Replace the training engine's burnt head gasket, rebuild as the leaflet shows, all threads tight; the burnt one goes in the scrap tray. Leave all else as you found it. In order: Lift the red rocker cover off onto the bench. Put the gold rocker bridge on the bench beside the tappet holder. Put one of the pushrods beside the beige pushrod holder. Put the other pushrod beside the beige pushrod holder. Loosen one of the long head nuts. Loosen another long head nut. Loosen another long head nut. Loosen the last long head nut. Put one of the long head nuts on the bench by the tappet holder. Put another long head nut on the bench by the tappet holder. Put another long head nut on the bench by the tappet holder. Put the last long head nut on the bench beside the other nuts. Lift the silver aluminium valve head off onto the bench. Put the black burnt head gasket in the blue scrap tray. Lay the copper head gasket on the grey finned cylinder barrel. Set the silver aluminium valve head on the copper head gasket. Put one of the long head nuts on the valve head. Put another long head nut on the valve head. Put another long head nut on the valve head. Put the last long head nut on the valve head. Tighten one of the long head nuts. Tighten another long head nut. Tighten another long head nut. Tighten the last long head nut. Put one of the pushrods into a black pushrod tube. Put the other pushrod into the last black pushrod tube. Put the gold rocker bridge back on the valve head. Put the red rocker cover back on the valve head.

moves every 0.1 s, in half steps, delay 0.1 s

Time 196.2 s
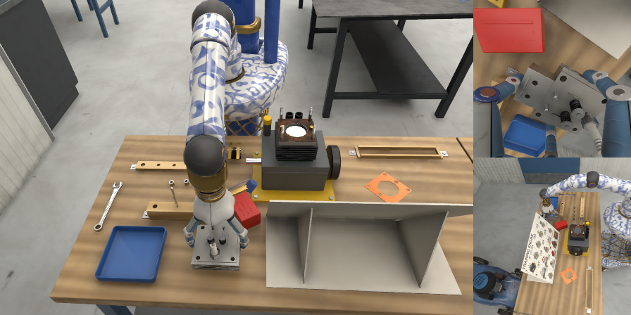C544 R477660356500600502494502400107t500443648i556529647m443529647e480567432

R499546497
R500534500i449483490m552483490
R500520500
R501506498
R502502501
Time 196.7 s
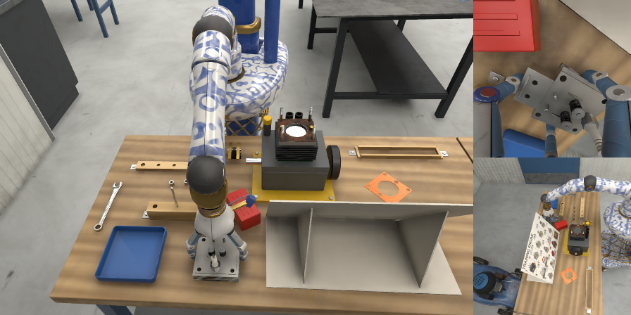C544 R476670355500600501494501400107t500443649i556529647m443529647e480574429

R500502500498500499500
hold
R500502500t500519499m553484490
R500506500t500516499i454485493m545483493
Rt500506501i473491500m532487500
Rt500493502i492499505m511501505
Rt500479499i506507502m495507502
